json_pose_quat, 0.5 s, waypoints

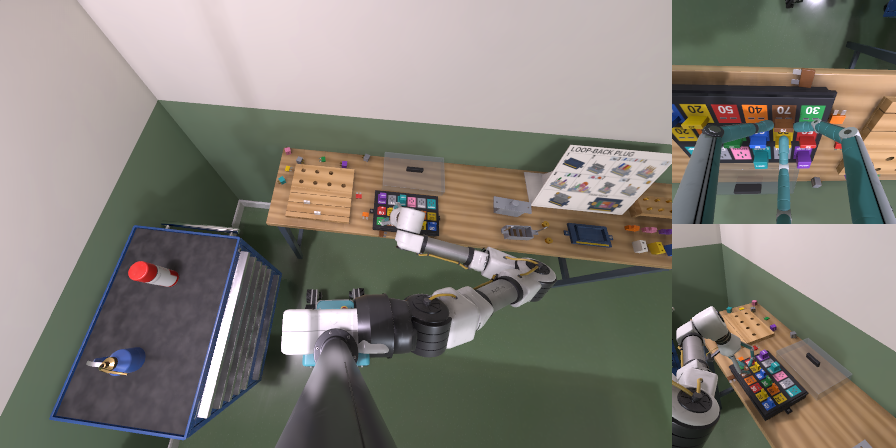R 460 -264 65, 41 -2 -91, 54 81 23, 25, tips 0 -25 199, 18 13 199, -8 4 196. Base. Camera 34 -11 1091, 36 0 -93, -1 -100 -1
{"arm": {"position": [0.460, -0.264, 0.065], "rotation": [0.205, 0.303, 0.929, 0.056], "gripper": 0.025, "thumb": [0.000, -0.025, 0.199], "index": [0.018, 0.013, 0.199], "middle": [-0.008, 0.004, 0.196]}, "base": [0.000, 0.000, 0.000]}

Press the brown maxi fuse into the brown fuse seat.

{"arm": {"position": [0.460, -0.265, 0.078], "rotation": [0.076, 0.320, 0.944, 0.014], "gripper": 0.031, "thumb": [0.000, -0.024, 0.199], "index": [0.020, 0.012, 0.200], "middle": [-0.018, 0.010, 0.199]}}
